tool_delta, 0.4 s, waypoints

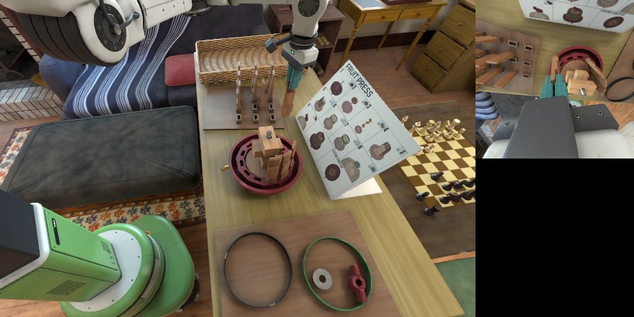R 164 415 576, 0 100 1, 45 1 -89, 8. Base. Camera 705, -1 82 57, 100 1 0

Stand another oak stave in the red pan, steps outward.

R478555473500500426492 B500500500
